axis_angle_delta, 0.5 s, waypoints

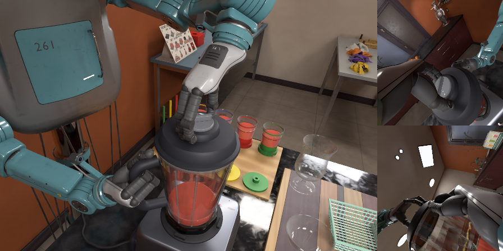R 535 -62 330, 36 71 61, 84 -53 13, 0, tips 43 53 118, 21 40 67, 6 40 64. L 572 0 400, 1 0 -100, -14 99 0, 67, tips 15 -5 124, 22 -87 126, 4 -86 125. Base. Camera 793 -310 651, -51 65 -56, 76 64 5

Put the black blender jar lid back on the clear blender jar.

right position: 0.3 -0.3 -0.1; rotation: 0.98 -0.03 -0.21 1.0; thumb: -1.8 1.6 -0.7; index: 0.0 0.3 -0.3; middle: 0.0 0.2 -0.3
left position: 0.2 -0.1 -1.7; rotation: -0.34 0.67 -0.65 0.7; gripper: 5.2; thumb: 0.1 -1.8 -0.1; index: -0.1 1.0 0.0; middle: 0.0 0.5 0.0
base: 0.0 0.0 0.0
